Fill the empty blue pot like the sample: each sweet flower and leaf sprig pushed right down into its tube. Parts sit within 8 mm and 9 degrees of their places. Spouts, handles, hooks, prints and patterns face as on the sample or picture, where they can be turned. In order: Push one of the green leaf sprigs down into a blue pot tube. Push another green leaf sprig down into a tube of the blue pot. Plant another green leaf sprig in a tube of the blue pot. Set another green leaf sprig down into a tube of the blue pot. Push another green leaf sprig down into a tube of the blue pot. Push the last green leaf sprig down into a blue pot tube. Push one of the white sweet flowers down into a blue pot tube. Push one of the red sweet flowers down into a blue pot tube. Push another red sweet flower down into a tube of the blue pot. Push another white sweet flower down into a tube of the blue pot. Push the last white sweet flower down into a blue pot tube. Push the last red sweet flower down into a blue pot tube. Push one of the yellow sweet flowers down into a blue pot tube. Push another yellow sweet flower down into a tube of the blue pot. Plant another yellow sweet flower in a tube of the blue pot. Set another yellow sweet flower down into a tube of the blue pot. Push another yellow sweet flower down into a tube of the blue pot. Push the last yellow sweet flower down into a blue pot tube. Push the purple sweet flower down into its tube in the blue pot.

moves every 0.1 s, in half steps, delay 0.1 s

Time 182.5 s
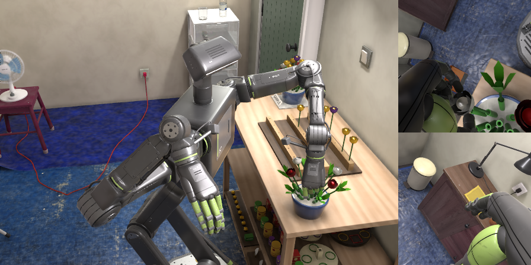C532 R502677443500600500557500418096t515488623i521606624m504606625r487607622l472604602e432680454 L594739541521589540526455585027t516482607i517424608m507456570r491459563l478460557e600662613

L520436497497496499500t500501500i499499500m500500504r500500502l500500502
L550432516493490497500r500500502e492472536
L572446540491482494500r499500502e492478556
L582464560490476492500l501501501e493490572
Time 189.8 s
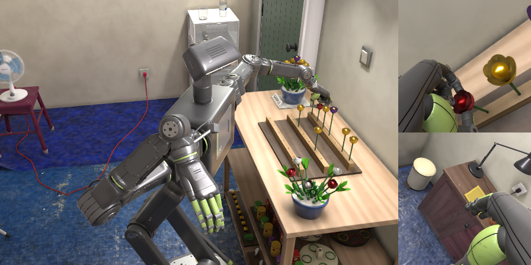C532 R502677443500600500557500418096t515488623i521606624m504606625r487607622l472604602e432680454 L648753711500600500401500483015t517474606i517433607m507456568r491460561l479461555e553686690

L500442500t500501500i500502500m500500501r500499500
L502416499i500501500m500500502r500500502l500500501
L502396499m500500503l500500502
L502390499497502502500r500500502
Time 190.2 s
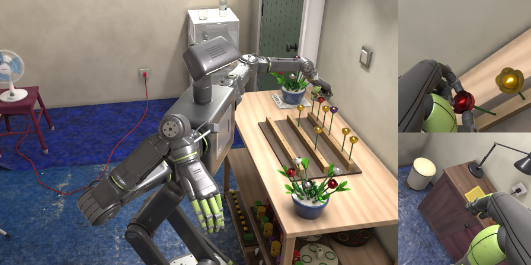C532 R502677443500600500557500418096t515488623i521606624m504606625r487607622l472604602e432680454 L648738712500600500401500483015t517475606i517434608m507456569r490459561l479460555e551686691

L503390498495502503500m500500502r500500502l500500502
L503394486493502504500t500501500r500500502
L502404466491502505500m500500502
L499424437491504505500
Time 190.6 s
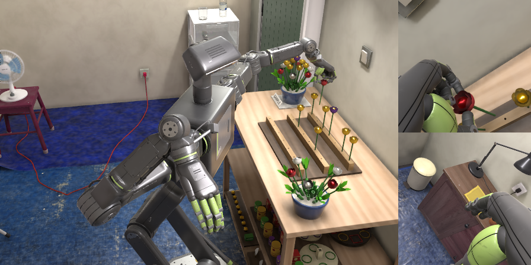C532 R502677443500600500557500418096t515488623i521606624m504606625r487607622l472604602e432680454 L648717711498600496401498484016t517476606i517434608m507456571r490459563l478460557e554684689

L496446411491504505500t500498500
L493466397491502505500t500497499i500502499m500500498r500500499l501500499
L489478391490502504500m500500497r500500497l501500498
L487486391490504504500i500503499m500500497
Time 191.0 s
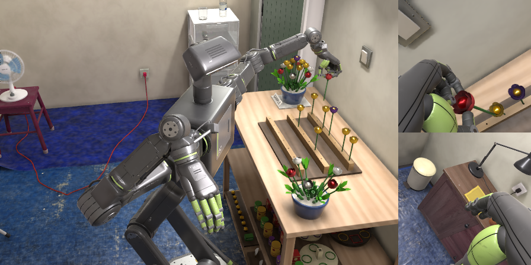C532 R502677443500600500557500418096t515488623i521606624m504606625r487607622l472604602e432680454 L647704693495599490401493487015t517475606i517434608m507456572r490459564l478460557e555682689

L485492392489504505500t500499500r500499498
L483496393489502505500t500500501i500502500r500499500
L480500392491502505500m500500501r500500501l500500501
L479502393491504505500i500501500m500500502r500500502
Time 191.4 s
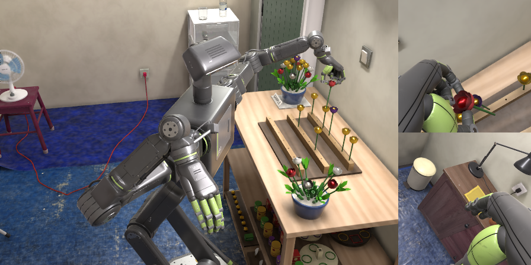C532 R502677443500600500557500418096t515488623i521606624m504606625r487607622l472604602e433680454 L643703669492598483401490489014t517474606i517434608m507456569r490459561l479460555e554683689

L476506393489504505500l500500502
L474510394489504505500t500500499m500500502r500500502
L474512396490504504500
L474514396490502504500l500501501
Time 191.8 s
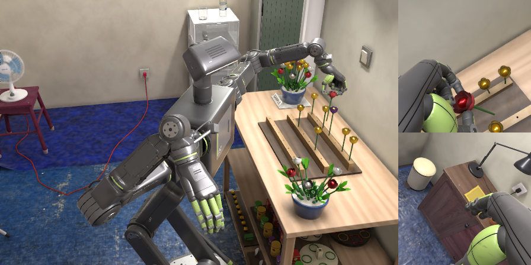C532 R502677443500600500557500418096t515488623i521606624m504606625r487607622l472604602e433680454 L638704646488596477401486493014t517475607i517434608m507456571r490459563l479460557e556682688

L471516396489502505500m500500501
L467520398489504505500
L467524401490504504500r500500501
L466528403490502504500
